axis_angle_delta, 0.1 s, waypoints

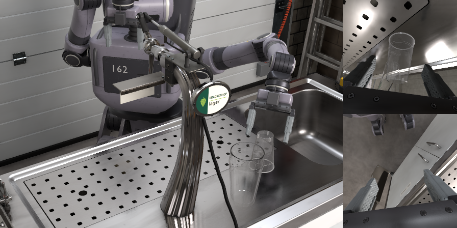R 340 33 222, 0 0 -100, 0 100 0, 94. L 580 507 86, 62 -10 -78, 17 99 1, 94. Camera 1829 472 841, -85 -16 -49, -19 98 1

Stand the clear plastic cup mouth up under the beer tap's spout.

right position: 0.0 0.0 0.0
left position: 1.6 -0.4 -1.7; rotation: -0.17 -0.98 -0.08 6.3
